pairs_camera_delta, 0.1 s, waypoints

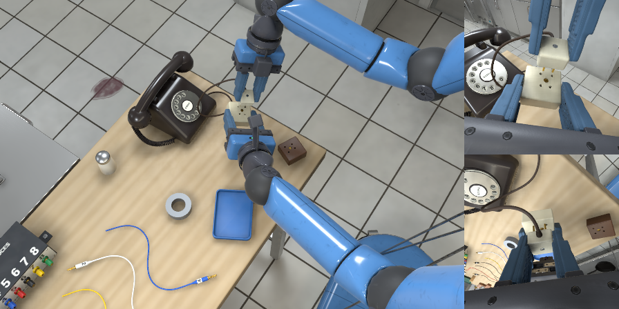R 32 -132 1132, -22 72 66, 95 1 30, 31. L 18 -83 1163, -19 -64 74, 96 3 28, 50. Camera 1104, -3 -44 -90

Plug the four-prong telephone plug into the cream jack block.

R: position x=+0 y=+14 z=-1 rotation rx=-1.6 ry=+1.1 rz=+0.5 grip=-31 | L: position x=+1 y=+1 z=+0 rotation rx=-0.1 ry=+0.4 rz=-0.4 grip=-10
